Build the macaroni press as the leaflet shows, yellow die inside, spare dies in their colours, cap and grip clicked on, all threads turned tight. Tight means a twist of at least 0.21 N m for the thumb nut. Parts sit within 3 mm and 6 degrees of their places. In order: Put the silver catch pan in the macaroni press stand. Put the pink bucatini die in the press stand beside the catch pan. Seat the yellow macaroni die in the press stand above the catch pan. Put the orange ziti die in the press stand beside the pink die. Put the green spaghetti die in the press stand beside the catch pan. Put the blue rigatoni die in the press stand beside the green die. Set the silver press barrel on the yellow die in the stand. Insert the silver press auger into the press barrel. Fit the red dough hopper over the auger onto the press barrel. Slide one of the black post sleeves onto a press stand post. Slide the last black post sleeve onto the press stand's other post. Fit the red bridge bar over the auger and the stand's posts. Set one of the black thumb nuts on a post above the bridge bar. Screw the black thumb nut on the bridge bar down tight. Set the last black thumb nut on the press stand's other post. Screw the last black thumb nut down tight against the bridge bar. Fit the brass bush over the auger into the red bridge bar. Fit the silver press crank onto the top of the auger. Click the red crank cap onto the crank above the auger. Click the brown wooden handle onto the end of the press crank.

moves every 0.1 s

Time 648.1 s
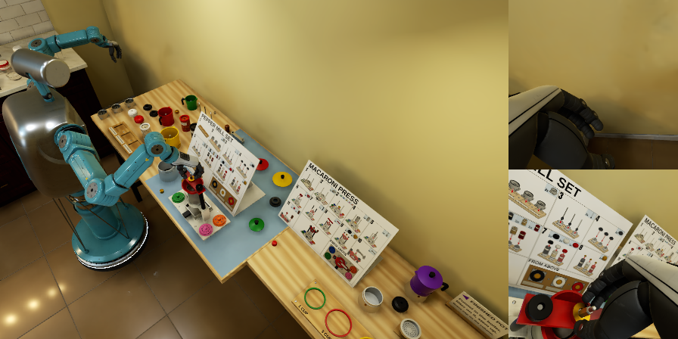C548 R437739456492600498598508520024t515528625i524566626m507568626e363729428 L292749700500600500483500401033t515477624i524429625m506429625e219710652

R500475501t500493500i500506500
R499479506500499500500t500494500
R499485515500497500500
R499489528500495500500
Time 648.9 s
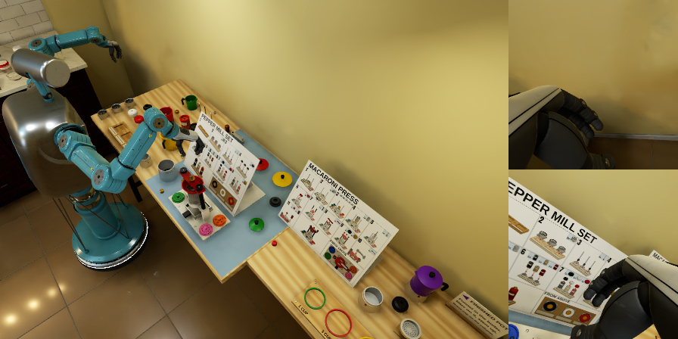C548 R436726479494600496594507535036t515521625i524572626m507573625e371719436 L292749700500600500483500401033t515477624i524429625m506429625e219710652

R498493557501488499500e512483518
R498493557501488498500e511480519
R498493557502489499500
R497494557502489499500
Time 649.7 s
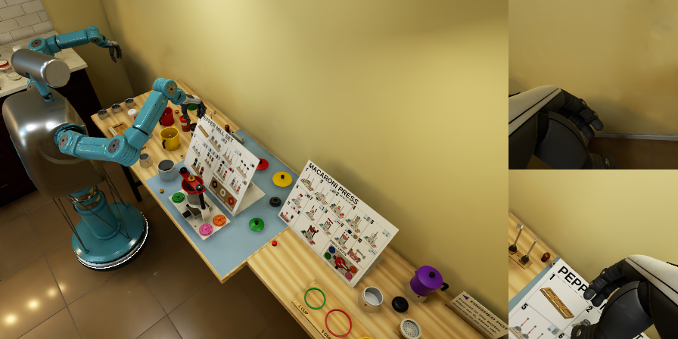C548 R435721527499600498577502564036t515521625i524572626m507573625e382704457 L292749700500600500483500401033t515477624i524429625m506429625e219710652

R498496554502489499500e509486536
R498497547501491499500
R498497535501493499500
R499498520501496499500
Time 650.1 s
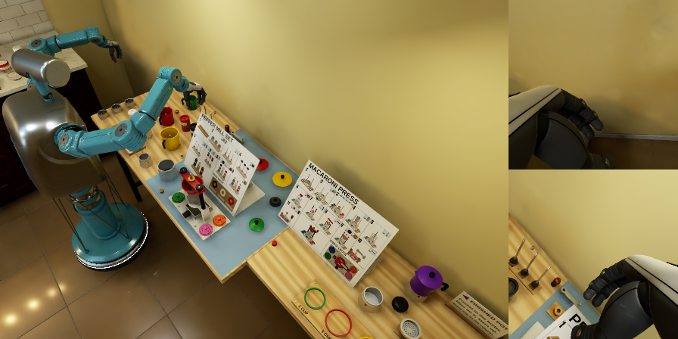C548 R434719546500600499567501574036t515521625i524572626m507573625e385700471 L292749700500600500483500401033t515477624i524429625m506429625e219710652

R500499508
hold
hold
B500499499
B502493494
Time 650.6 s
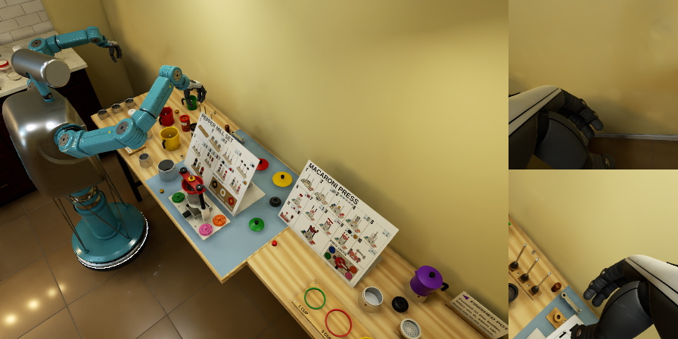C548 R434719548501600500566500575036t515521625i524572626m507573625e385699472 L292749700500600500483500401033t515477624i524429625m506429625e219710652

B505481483
B508467471
B511456461
B513447454
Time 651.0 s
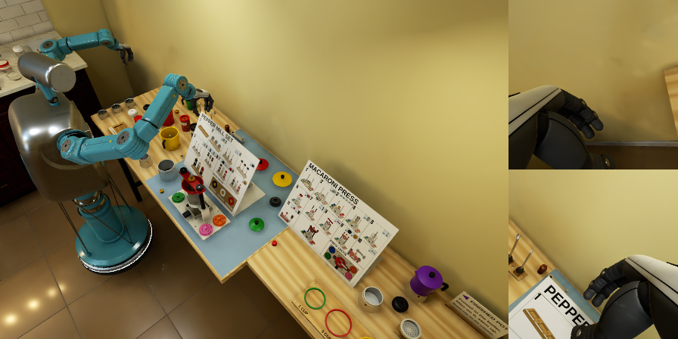C548 R446719527501600499572500569036t515521625i524572626m507573625e391699455 L317749689500600500475500403033t515477624i524429625m506429625e239710647

B513442449
B513440447
B513442448
B512447453
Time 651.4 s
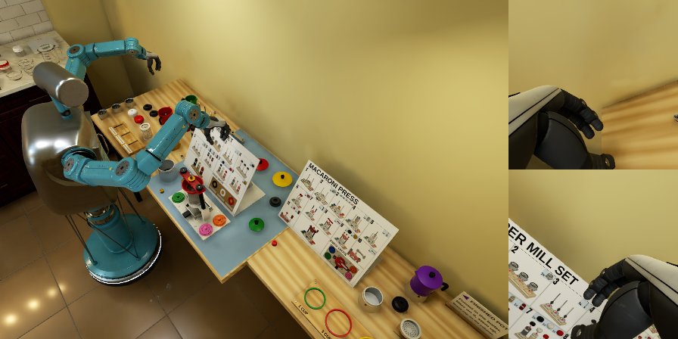C548 R465719480500600500582500557036t515521625i524572626m507573625e399699418 L363749661500600500460500408033t515477624i524429625m506429625e280710632

B510456460
B508466469
R498499502 B506479480
B503491491
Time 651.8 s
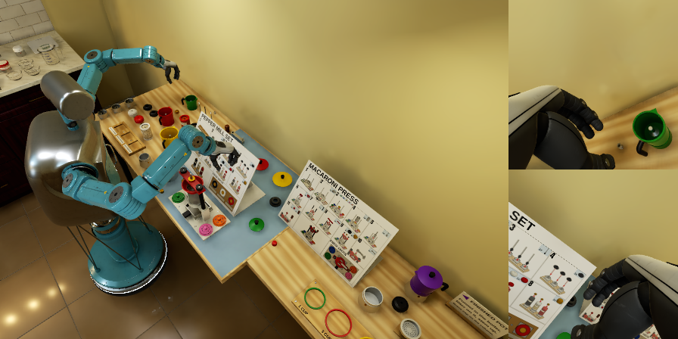C548 R473719450500600500587500549036t515521625i524572626m507573625e401699395 L389749640500600501452501412033t515477624i524429625m506429625e303710620

B504494493
B510486485
B518473472
B525462461
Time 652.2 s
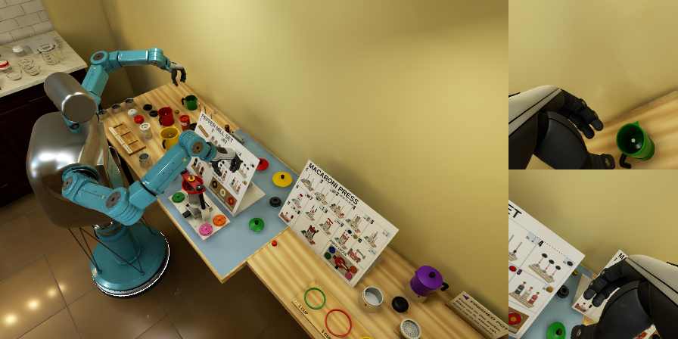C548 R476719439501600499590500545036t515521625i524572626m507573625e403699386 L401749633501600500448500415033t515477624i524429625m506429625e316710615

B529454453
B532449448
B533447446
B532449448
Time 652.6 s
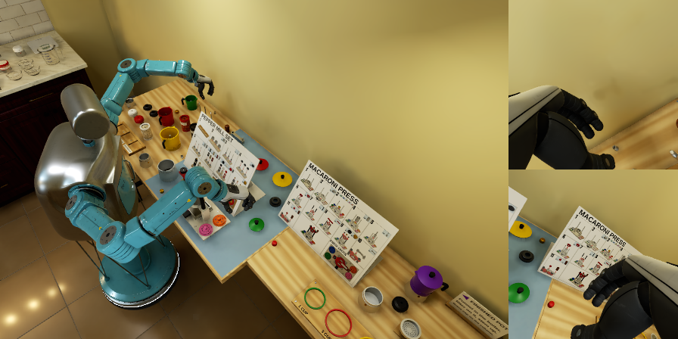C548 R487719396500600499595500530036t515521625i524572626m507573625e407699356 L443749599500600500435500424033t515477624i524429625m506429625e355710595

B529453452
R498499502500499500500 B525460458
B520469467
B513480478
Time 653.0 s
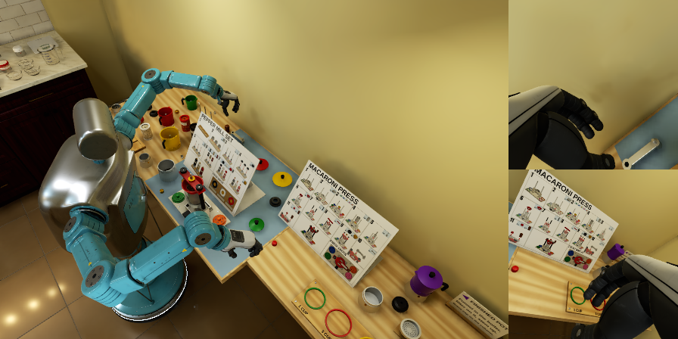C548 R491720359500600500598500519036t515521625i524572626m507573625e406700330 L474749565500600501426500433033t515477624i524429625m506429625e386710574

B506491490
hold
hold
hold
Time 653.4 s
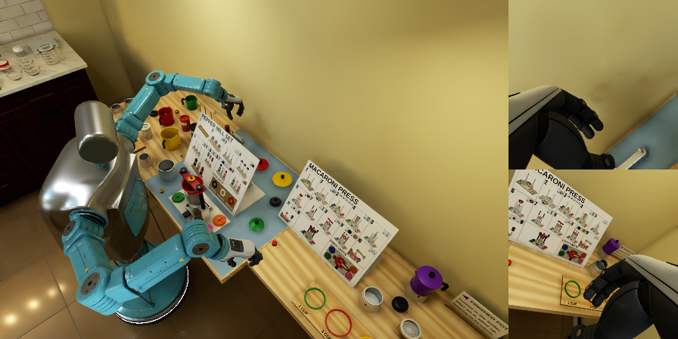C548 R491719355500600499599500517036t515521625i524572626m507573625e405700326 L477749562500600500425500434033t515477624i524429625m506429625e390710571

hold
hold
R500499500
hold
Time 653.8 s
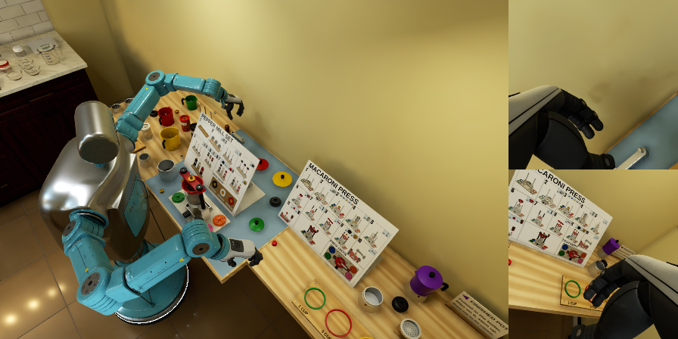C548 R491719355500600499599500517036t515521625i524572626m507573625e405700327 L477749562500600500425500434033t515477624i524429625m506429625e390710571

hold
hold
hold
L500506506
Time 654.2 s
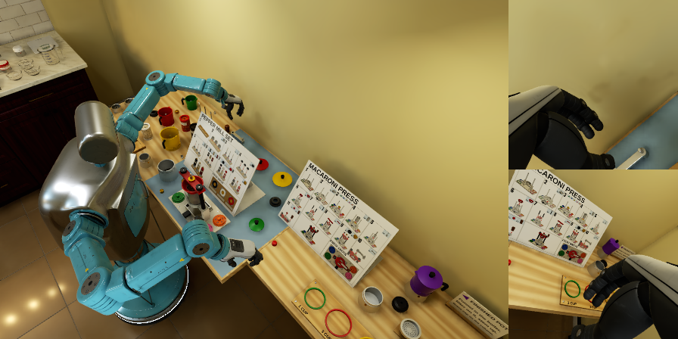C548 R491719354500600499599500517036t515521625i524572626m507573625e405699327 L477749562500600500425500434033t515477624i524429625m506429625e390710571

L500513513
L499524520500501500500
L499533524
L499541524
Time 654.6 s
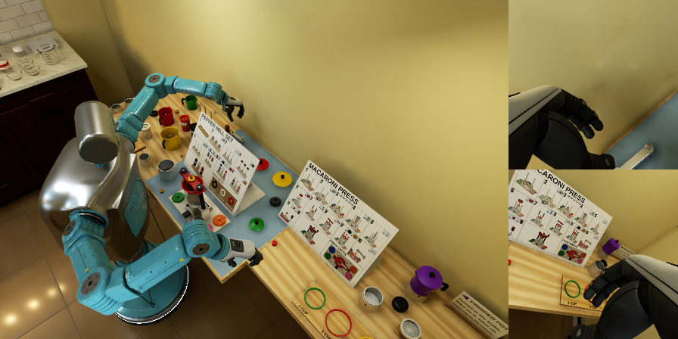C548 R491719355500600499599500517036t515521625i524572626m507573625e405699327 L477760570500600500424500435033t515477624i524429625m506429625e387714573

L499545519
L499546510
L499543504
L500534501
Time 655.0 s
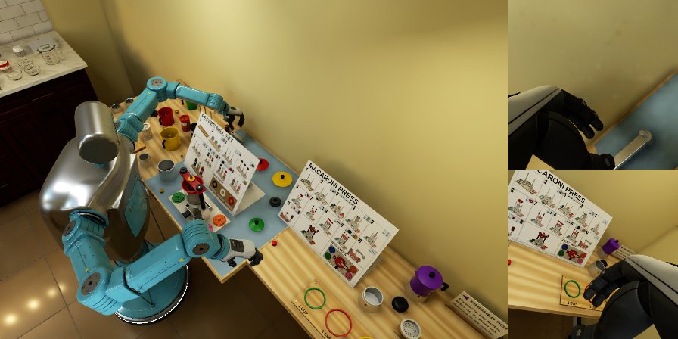C548 R491719354500600499599500517036t515521625i524572626m507573625e405699327 L476779574500600500424500435033t515477624i524429625m506429625e386720574

L501524500
L500513499499501500500
hold
L500500500500500500500
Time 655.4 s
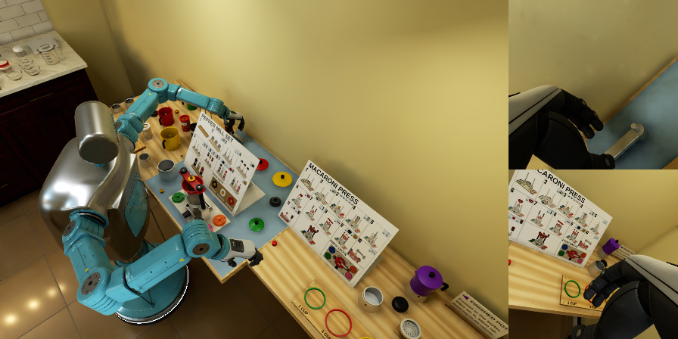C548 R491719354500600499599500517036t515521625i524572626m507573625e405699327 L476783574500600500424500435033t515477624i524429625m506429625e387722574

hold
hold
L499505503
L497511505500499500500
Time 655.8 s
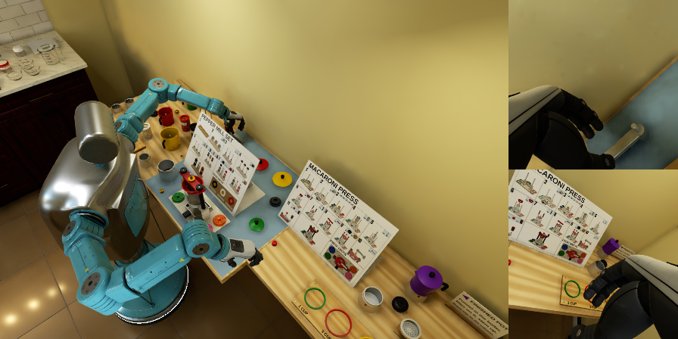C548 R491719354500600499599500517036t515521625i524572626m507573625e405699327 L476785575500600500424500435033t515477624i524429625m506429625e387722574

L496518507
L497522507500499500500t500497500i500503500m500502500
L498521505t500495500i500505500m500504500
L499516502t500495500i500505500m500504500
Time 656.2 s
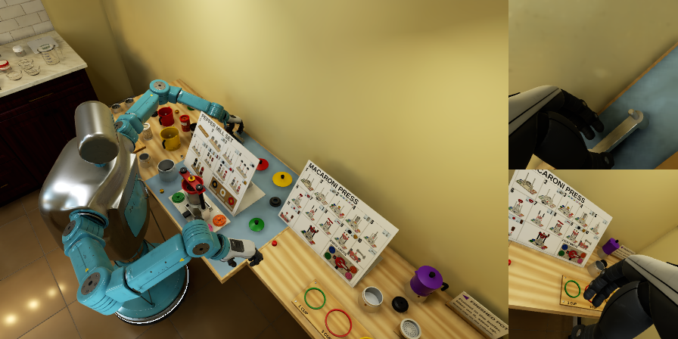C548 R491719355500600499599500517036t515521625i524572626m507573625e405699327 L475793577500600500425500434027t515474624i524433625m506432625e387724574

L500509500t500495500i500505500m500504500
Lt500495500i500505500m500504500
Lt500496500i500505500m500504500
Lt500496500i500505500m500504500
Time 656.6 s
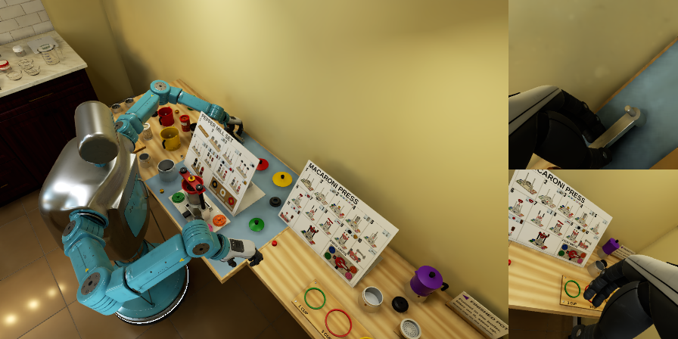C548 R491719354500600499599500517036t515521625i524572626m507573625e405699327 L475794577500600500425500434016t515469625i524439626m506437625e387724574

Lt500495500i500505500m500505500
Lt499500500i500501500
Lm500505500
Lt500494498i499504499m500501499
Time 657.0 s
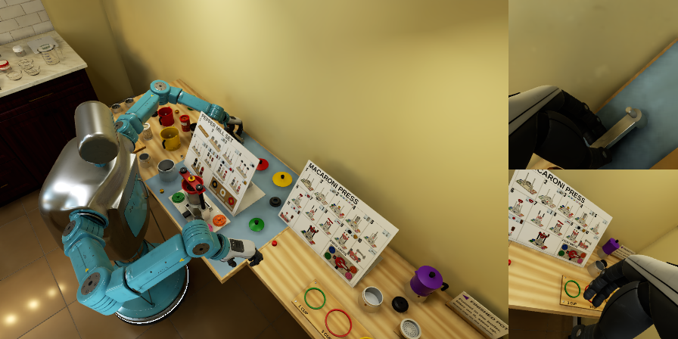C548 R491719354500600499599500517036t515521625i524572626m507573625e405699327 L475794577500600500425500434014t515469625i524440626m506441626e387724574

Lt501487496i499506498m500502498
Lt502483495i498508498m500503498
Lt502485496m500505498
L500495500
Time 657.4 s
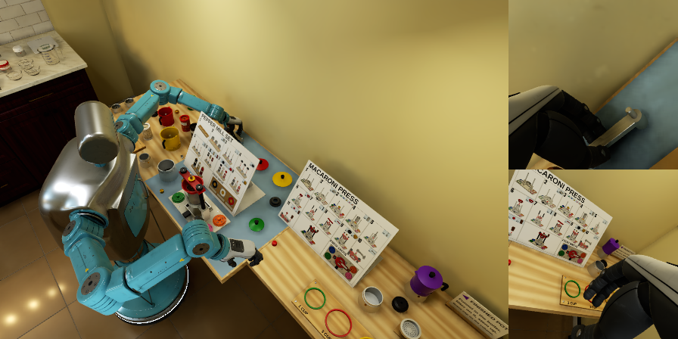C548 R491719354500600499599500517036t515521625i524572626m507573625e405699327 L475794577500600500425500434012t515466624i524440626m506439625e387724574

L500486500t502487496i499508497m500506497
L500472500
L500458500
L500450500
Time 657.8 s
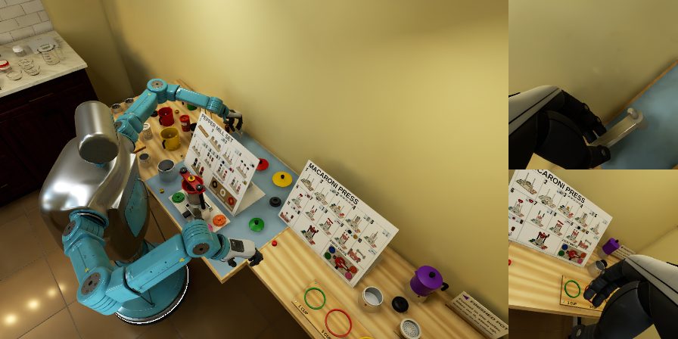C548 R491719354500600499599500517036t515521625i524572626m507573625e405699327 L475781577500600500425500434011t515466624i524441626m507440625e385723575

L500446500
Re500500500 L500444498e499486499
L499444496e501485498
L498444491e502484497
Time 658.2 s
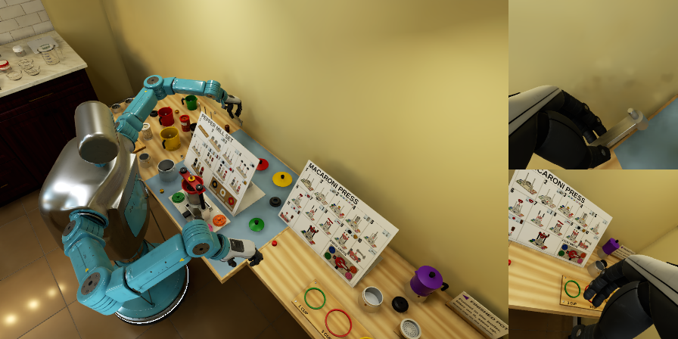C548 R491719354500600499599500517036t515521625i524572626m507573625e405699327 L475758576500600500425500434011t515466624i524441626m507440625e384718574

L496446485e505484496
L494449478e506483495
L493454471e507482494
L492459465
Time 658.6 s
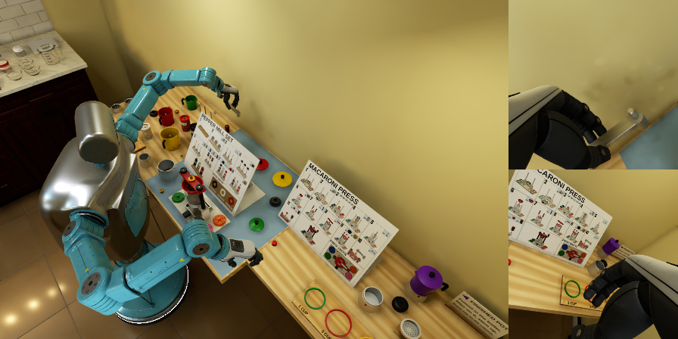C548 R491719354500600499599500517036t515521625i524572626m507573625e406700327 L472737566500600500425500434011t515466624i524441626m507440625e386711573

L490463460
L489469456
L488474452
L487479450e511480488
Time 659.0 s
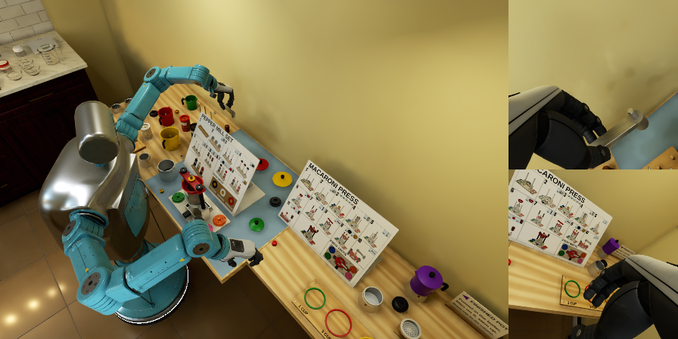C548 R491719354500600499599500517036t515521625i524572626m507573625e405699327 L467725547500600500425500434011t515466624i524441626m507440625e390704569

L487483448e512478486
L487487447e514477483
L487490446t503486495m499505498e515477481
L486493446
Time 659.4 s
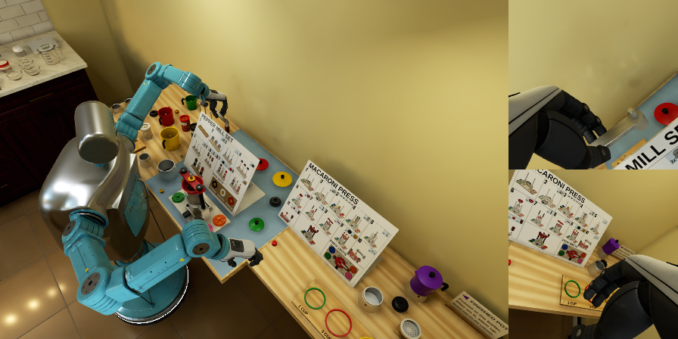C548 R491719354500600499599500517036t515521625i524572626m507573625e405699327 L461719525500600500425500434011t515466624i524441626m506440625e396694562

L486495446
L486498446e517479474
L487499446500501500500e512472469
L487500445e511472466
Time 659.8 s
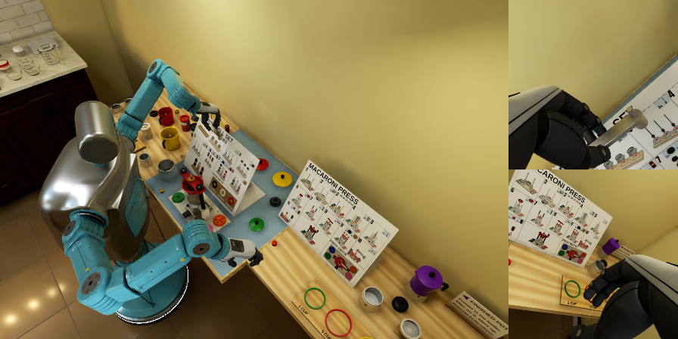C548 R491719355500600499599500517036t515521625i524572626m507573625e405699327 L456719502501600501424501435011t515466624i524441626m506440625e402684551

L486502445e513477464
L486504446e516482462
L487505446e515484460
L486506446e514486457
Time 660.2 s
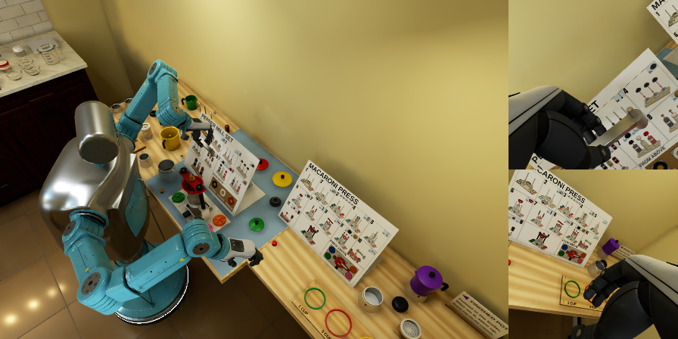C548 R491719355500600499599500517036t515521625i524572626m507573625e406699327 L449720479501600501424501435011t516466624i524441626m506440625e408676534

L486508446e512488455
L487508447e510490454
L488509449499501500500e509493454
L489508457e506497461
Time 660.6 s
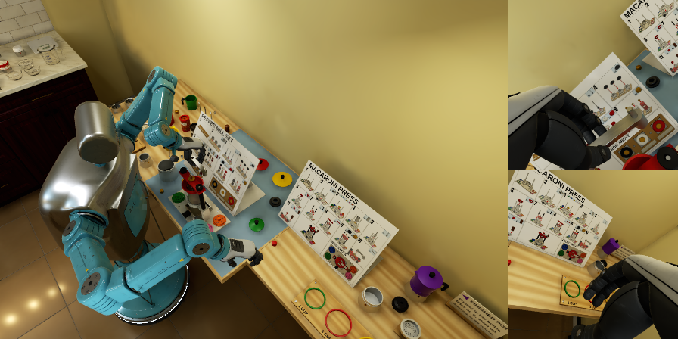C548 R491719354500600499599500517036t515521625i524572626m507573625e405699327 L444724457501600501424501435011t516466624i524441626m506440625e413671515

L491507468e504499470
L495505481e502500482
Lt502487496i498509497
L500500499
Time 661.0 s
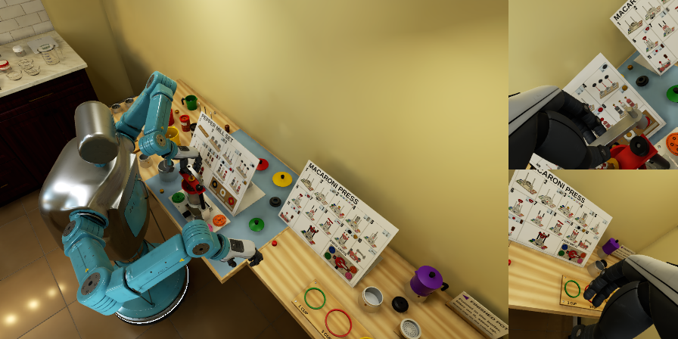C548 R491719354500600499599500517036t515521625i524572626m507573625e406700327 L442726450500600500424501435011t515466624i524441626m506440625e413671506

hold
hold
L498509501499499497500
L497518503498498495500
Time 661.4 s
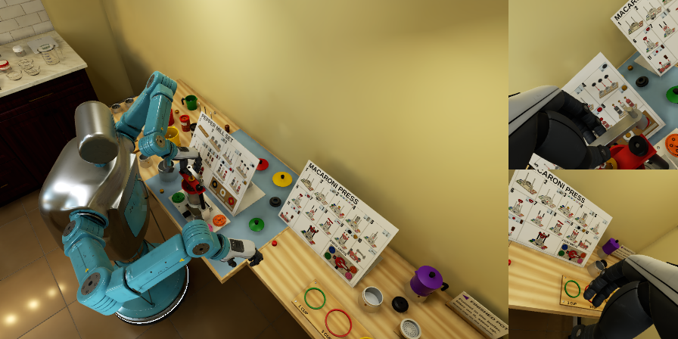C548 R491719354500600499599500517036t515521625i524572626m507573625e405700327 L441728451503600499424502435011t515466624i524441626m506440625e414671506

L498519503499499496500
L499514501
L500510499
L500507500
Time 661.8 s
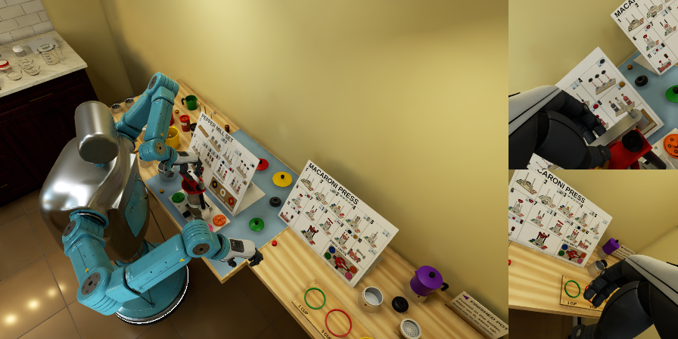C548 R491719354500600499599500517036t515521625i524572626m507573625e406700327 L441734451505600499425503434011t515466624i524441626m506440625e415673506

L500506500
L500506500
L500505500
hold
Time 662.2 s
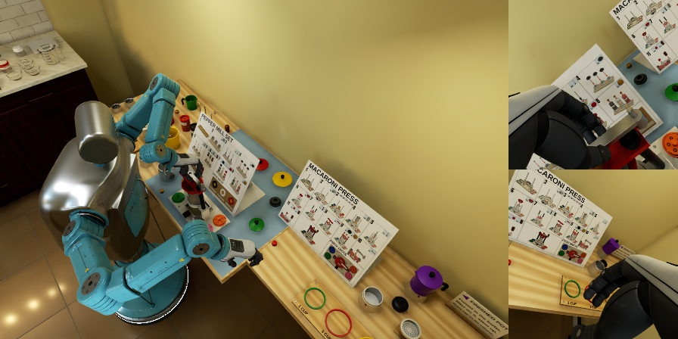C548 R491719354500600499599500517036t515521625i524572626m507573625e405700327 L441736451505600499425503434011t515466624i524441626m506440625e416673506

hold
hold
L500502500
L500506500
L500507500
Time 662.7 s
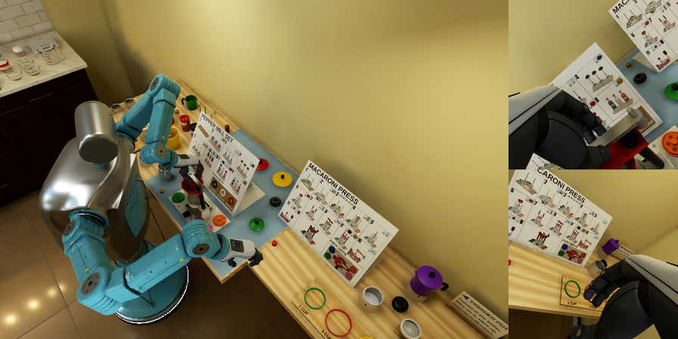C548 R491719354500600499599500517036t515521625i524572626m507573625e405700327 L441737451505600499425503434011t515466624i524441626m506440625e416674506

L500506500
L500504500
hold
hold
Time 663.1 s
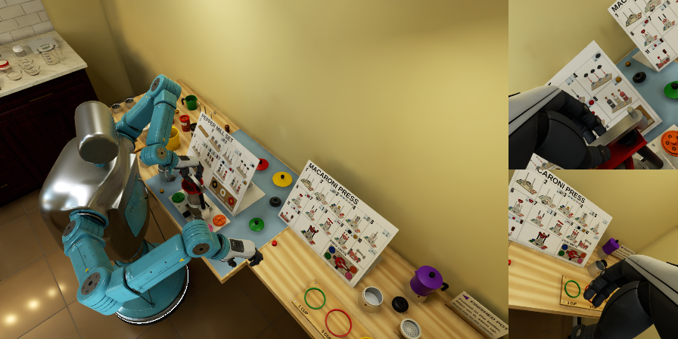C548 R491719354500600499599500517036t515521625i524572626m507573625e405700327 L441739451505600499425503434011t515466624i524441626m506440625e417674505

hold
R503507506 Lt501494498i499505498m500502499
R507515513 Lt499500500i500501500m500501500
R511526523 Lt500501500i500499500m500499500
R515533530 L500499500t500501500i500498500m500498500
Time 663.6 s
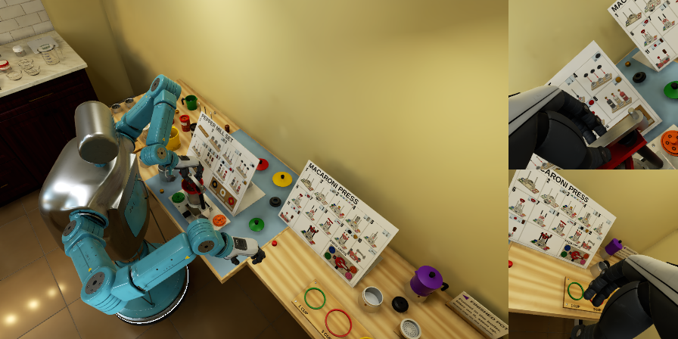C548 R494725360500600499599500517036t515521625i524572626m507573625e408701328 L441739451505600499425503434014t515468624i524440626m506439625e417674505

R517538535 L500491500t500501500i500497500m500497500
R518540536e518508514 L500482500t500499500i500501500m500500499
R517540536e518507516 L501478502t500505500i500494500m500495500
R517540536 L502479506500501500500t500510500i500489500m500489501
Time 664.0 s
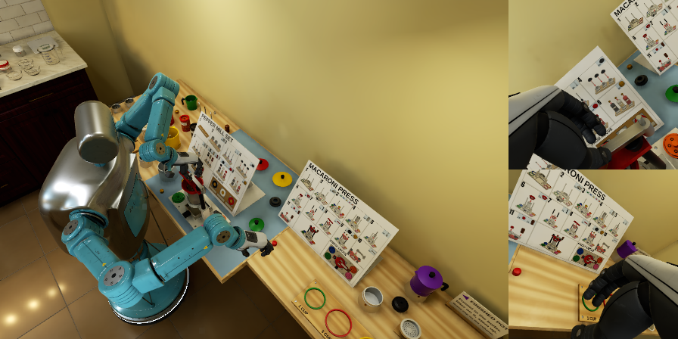C548 R501741374500600499599500517036t515521625i524572626m507573625e416704333 L441733451505600499425503434017t515469624i524438626m506437624e415672506

R518541536 L505481516500504500500t500514500i500486500m500486501
R519541537 L509482527500507500500t500510500m500491501
R518540537 L512484539500511500500m500496500e490503548
R518540537 L515486547500514501500e487509557
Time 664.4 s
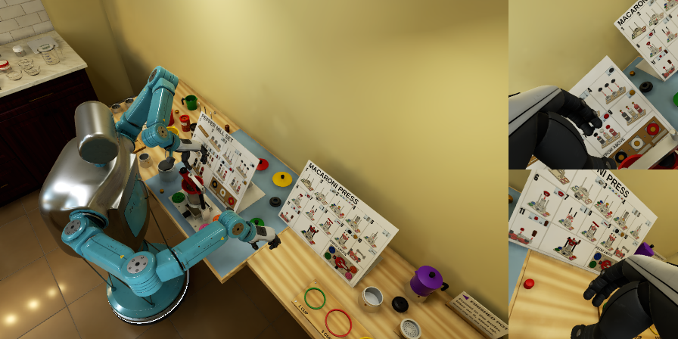C548 R509758389500600499599500517036t515521625i524572626m507573625e425711344 L445725462505600498419503442043t515482624i524424626m506424626e412673520

R518540536 L516489552501515501500
R518540536 L517491553501515501500
R517539535 L518493553501515501500
R516536533e514520538 L517495553500515500500
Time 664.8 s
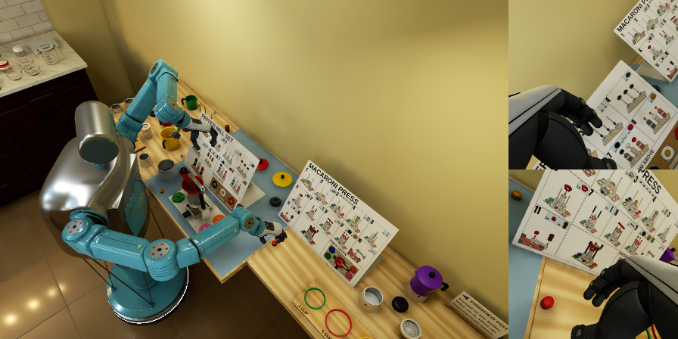C548 R516775404500600499599501517036t515521625i524572626m507573625e433719358 L452721483503600498408502461044t515482624i524424626m506424625e406682545

R512529526501499499500e509514530 L517497553501515500500
R509520518e506512522 L517499553501515501500
R505510508 L517500552501515501500
L517502553501515500500
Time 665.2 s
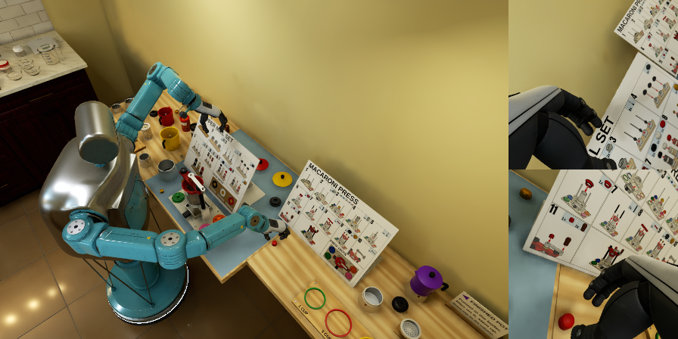C548 R520784413500600500598500518036t515521625i524572626m507573625e436725368 L459721505501600497402501482044t515482624i524424626m506424625e397695562

L517504553501515500500e477524523
R499500500 L517507553501515500500e480522518
L517509552501515500500
L517513552501515501500
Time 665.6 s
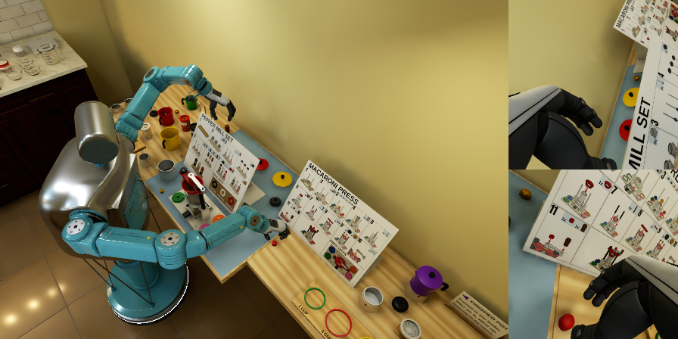C548 R520784413500600500598499518036t515521625i524572626m507573625e436725368 L467723528501600498400501503044t515482624i524424626m506424625e389705570

L517516551502515500500
L516520549502514500500
L515526545501513500500
L514531541501512500500
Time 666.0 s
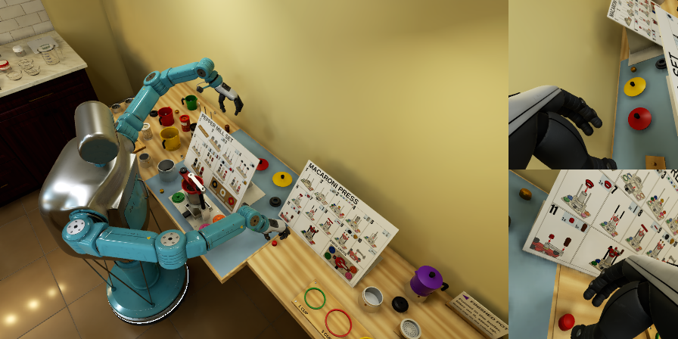C548 R520784413500600500598499518036t515521625i524572626m507573625e436725368 L474732548500600499403500523044t515482624i524424626m506424625e387712572

L511537534501510500500
L507539524501507500500
L504535513501504500500
L502526506e496505501
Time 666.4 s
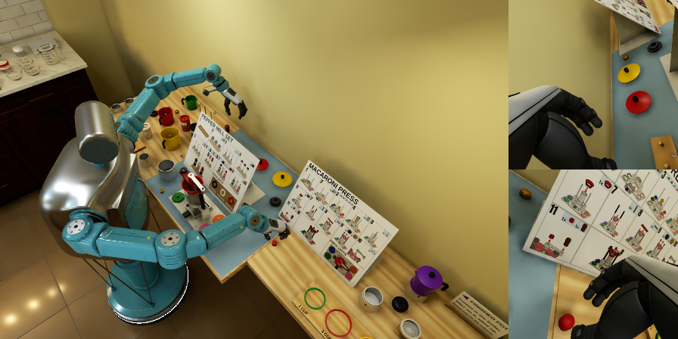C548 R520784413500600500598500518036t515521625i524572626m507573625e436725368 L477747559499600499406499534044t515482624i524424626m506424625e387717573

L501514502e497501501
L500504500
hold
hold
hold
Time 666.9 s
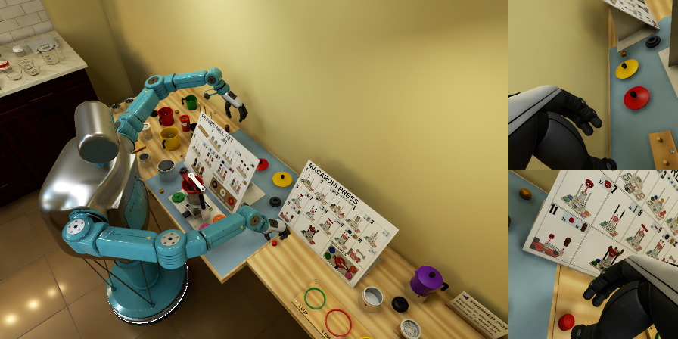C548 R520784413500600500598500518036t515521625i524572626m507573625e436724368 L477750559499600500406499534044t515482624i524424626m506424625e386717574

hold
R500499501
hold
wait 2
R500506500
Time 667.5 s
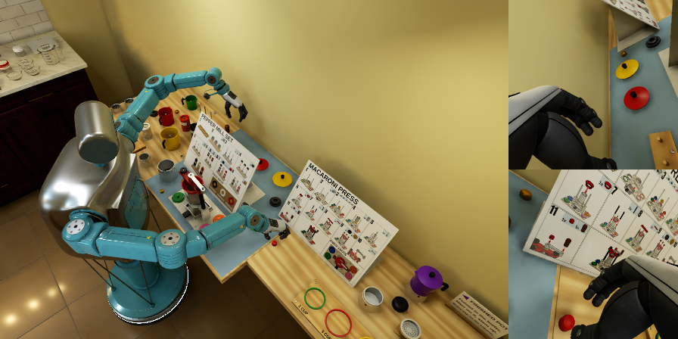C548 R520784413500600500598500518036t515521625i524572626m507573625e436724368 L477750559499600500406499534044t515482624i524424626m506424625e386717574

R500513500
R501520500499500501500
R501522500t500504500i500496500m500497500
R500521500t500506500i500494500m500495500
